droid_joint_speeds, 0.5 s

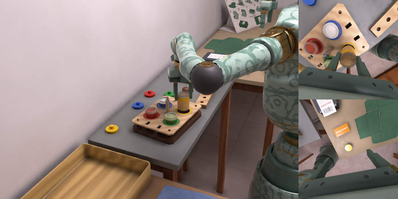R joints 149 79 -125 117 146 -123 70, 382 -400 224, 0 -1 -100, 14 -99 1, 110. L joints 75 86 -67 131 125 -111 39, 348 368 115, 0 0 -100, -67 -74 0, 47. Torso joints 310. Base. Camera -338 1256 705, 62 -63 -47, -73 -68 -5

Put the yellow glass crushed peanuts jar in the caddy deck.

[0.00, 0.00, 0.00, 0.00, 0.00, 0.00, 0.00, 0.00, -0.08, -0.01, -0.04, -0.01, -0.15, 0.13, -0.06, 0.73, 0.000, 0.000, 0.000, 0.000]
